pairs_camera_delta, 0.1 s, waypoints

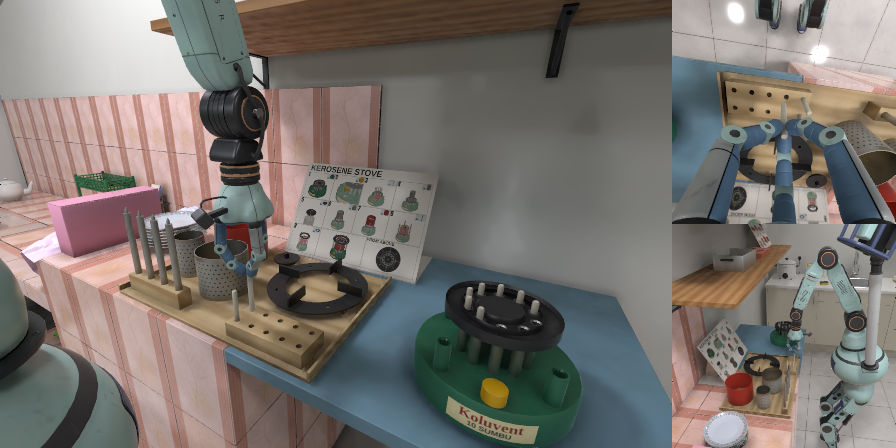R -151 74 547, -1 94 33, -63 -26 73, 4, tips 0 -10 146, 9 5 146, -8 5 146. Base. Camera 406, 1 -95 -32

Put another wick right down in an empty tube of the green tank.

position x=+110 y=-34 z=-53 rotation rx=-0.2 ry=+0.0 rz=+0.1 grip=-4 thumb thumb_x=+0 thumb_y=+7 thumb_z=-4 index index_x=-10 index_y=-6 index_z=-6 middle middle_x=+10 middle_y=-5 middle_z=-6 | base forward=+0 left=+0 turn_left=+0.0
